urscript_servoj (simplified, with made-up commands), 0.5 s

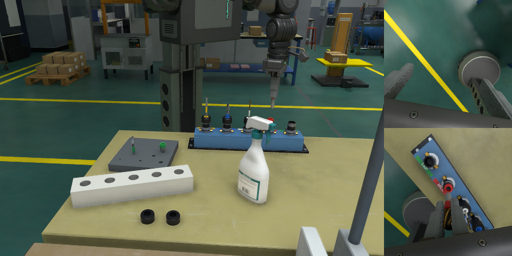R joints 100 10 -113 82 -71 13 -43, 570 -106 206, 0 0 -100, 43 -90 0, 11. L joints -6 132 7 113 -70 37 126, 375 510 441, 0 0 -100, 0 -100 0, 110. Torso joints 752. Base. Camera 1182 -933 503, -73 56 -39, 61 79 0
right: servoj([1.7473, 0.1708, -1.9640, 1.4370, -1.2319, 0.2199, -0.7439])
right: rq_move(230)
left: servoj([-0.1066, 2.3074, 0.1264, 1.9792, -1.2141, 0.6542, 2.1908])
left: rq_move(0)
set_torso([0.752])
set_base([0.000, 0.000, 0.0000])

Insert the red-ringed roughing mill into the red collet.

right: servoj([1.6846, 0.1664, -1.9861, 1.4150, -1.1941, 0.1710, -0.7556])
right: rq_move(254)
left: servoj([-0.1050, 2.3066, 0.1255, 1.9800, -1.2146, 0.6539, 2.1906])
set_base([0.000, 0.000, 0.0002])
